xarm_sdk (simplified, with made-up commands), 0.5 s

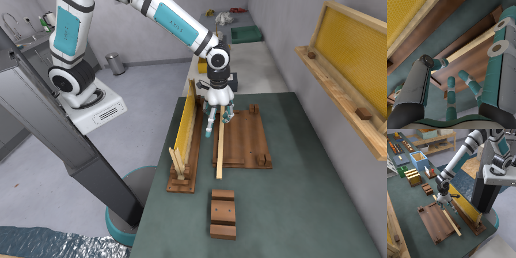R 404 -423 977, -1 1 -100, 62 -79 -1, 33, tips 0 -24 147, 110 -36 131, 14 20 146, -15 20 146, -112 -37 129. Base. Camera 4 -782 1445, 42 58 -69, 72 -68 -13
arm.set_servo_cartesian([403.9, -423.1, 977.0, -179.4, 0.2, 38.1])
arm.set_gripper_position(175)
arm.move_thumb(0.0, -24.3, 146.7)
arm.move_index(110.4, -36.0, 131.5)
arm.move_middle(14.1, 19.5, 146.4)
arm.move_ring(-14.7, 19.6, 146.3)
arm.move_little(-112.4, -36.7, 129.3)
base.move(0.0, 0.0, 0.0)

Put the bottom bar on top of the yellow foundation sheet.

arm.set_servo_cartesian([409.6, -430.3, 933.8, -179.8, 0.2, 38.1])
arm.set_gripper_position(174)
arm.move_thumb(0.0, -24.5, 146.7)
arm.move_index(113.3, -36.8, 128.6)
arm.move_middle(14.0, 19.7, 146.4)
arm.move_ring(-14.9, 19.6, 146.3)
arm.move_little(-112.3, -36.8, 129.4)
base.move(-0.1, -0.2, 0.0)
